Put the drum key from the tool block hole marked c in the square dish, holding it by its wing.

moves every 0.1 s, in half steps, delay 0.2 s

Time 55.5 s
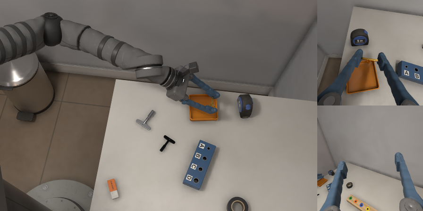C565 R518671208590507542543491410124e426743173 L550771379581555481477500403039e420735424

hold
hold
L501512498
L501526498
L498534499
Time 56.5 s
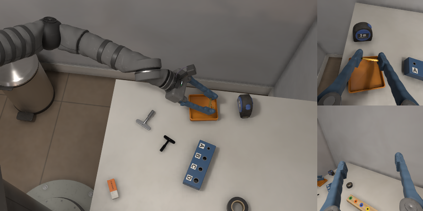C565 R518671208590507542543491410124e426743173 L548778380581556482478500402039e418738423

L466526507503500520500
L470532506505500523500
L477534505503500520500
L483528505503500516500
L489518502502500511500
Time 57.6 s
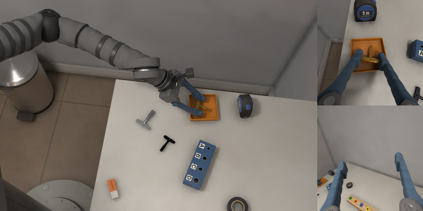C565 R518671208590507542543491410124e426743173 L540785382569571485478500402038e419733426

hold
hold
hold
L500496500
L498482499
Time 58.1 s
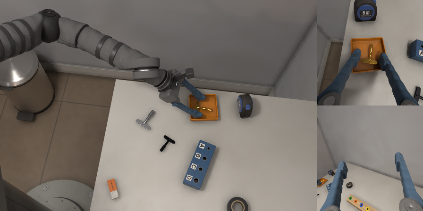C565 R518671208590507542543491410124e426743173 L540785382569571485478500402049e419733426

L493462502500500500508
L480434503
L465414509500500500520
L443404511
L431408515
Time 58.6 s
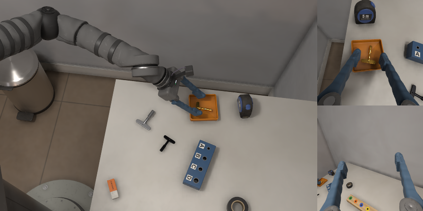C565 R518671208590507542543491410124e426743173 L538778382569571485478500402063e418729430

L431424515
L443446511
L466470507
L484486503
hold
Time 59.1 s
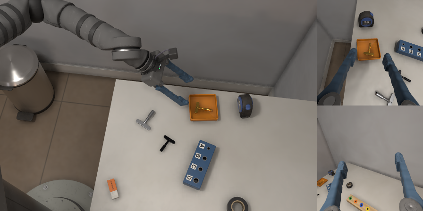C565 R518671208590507542543491410124e426743173 L525761385569571485478500402069e408721438

hold
hold
hold
hold
hold
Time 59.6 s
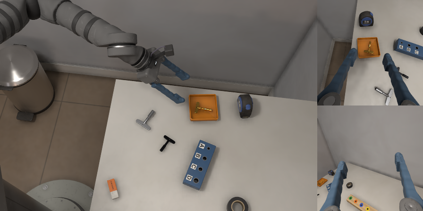C565 R518671208590507542543491410124e426743173 L524760385569571485478500402069e408721439

hold
hold
hold
hold
hold
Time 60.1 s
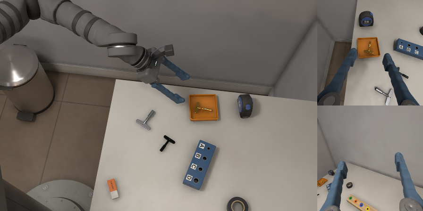C565 R518671208590507542543491410124e426743173 L524760385569571485478500402069e408721439

done
